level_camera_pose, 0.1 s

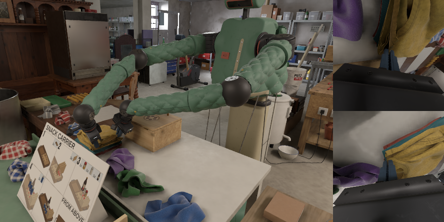R -335 543 971, 6 92 39, -60 -28 75, 3. L -248 541 1089, -35 85 39, -68 -52 52, 3. Camera 616, 1 35 94, 100 -2 0
R416636493506592539440472575003 L438635522465585539432448552003

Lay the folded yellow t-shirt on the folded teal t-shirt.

R417636492505592539440471575000 L439635522465585540432448552005
